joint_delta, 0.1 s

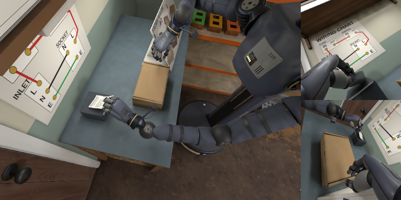R joints 51 63 -47 130 62 -78 34, 453 -215 155, -4 -4 -100, 91 42 -5, 14, tips 15 33 125, 21 61 126, 4 62 125, -12 62 122, -28 64 109. L joints 44 3 -25 52 118 -28 -97, 753 -23 127, 61 -62 -50, -35 36 -86, 0, tips 15 -44 123, 21 -53 126, 4 -54 125, -12 -45 120, -27 -50 110. Torso joints 714. Base. Camera 669 313 751, -15 -44 -89, -97 22 5

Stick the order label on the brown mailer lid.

R501500500500501499500499t500500500i500500500m500501500r500500500l500500500 L530546428569471557626500t504470483i498522489m500509496r500500500l500500500 B500500500
